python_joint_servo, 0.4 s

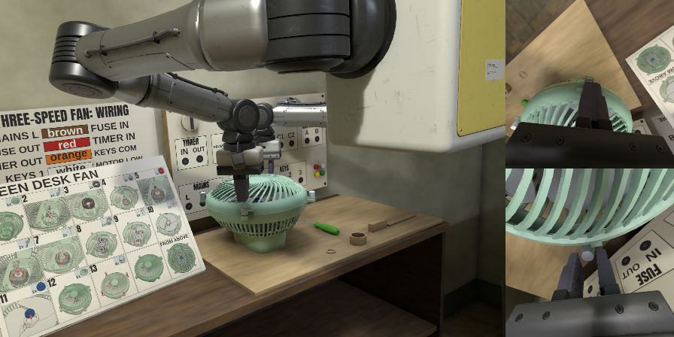R joints 61 25 -64 72 61 -93 88, 618 -178 161, 0 0 -100, 74 68 0, 21. L joints 89 24 -112 114 80 -70 -138, 415 58 188, 0 0 -100, 76 65 0, 0. Torso joints 435. Base. Camera -314 591 431, 77 -60 -20, -62 -78 -6
right.servo_j([1.059, 0.438, -1.118, 1.260, 1.069, -1.624, 1.532])
right.gripper.move(0.021)
left.servo_j([1.561, 0.426, -1.954, 1.992, 1.396, -1.223, -2.400])
left.gripper.move(0.000)
torso.move(0.435)
base.move(0.000, 0.000, 0.000)

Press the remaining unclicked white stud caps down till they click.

right.servo_j([1.087, 0.447, -1.099, 1.296, 1.088, -1.676, 1.549])
right.gripper.move(0.015)
